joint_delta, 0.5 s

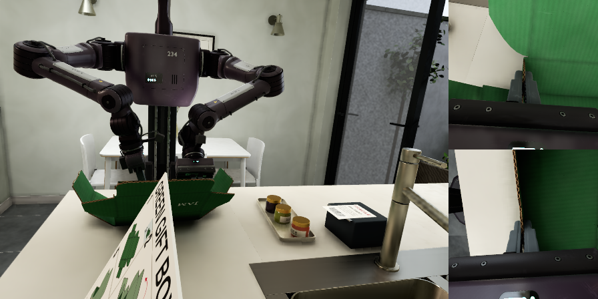R joints 81 33 -105 101 -59 -2 61, 426 -49 55, -5 26 -96, 100 8 -3, 3. L joints 79 32 -113 102 -42 -58 150, 559 109 69, 72 7 -69, 10 -100 0, 3. Torso joints 886. Base. Camera 1302 9 388, -95 21 -22, 20 98 7

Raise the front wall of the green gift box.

R496495499490509487505497 L479501445536605438452500 T499 B500500500
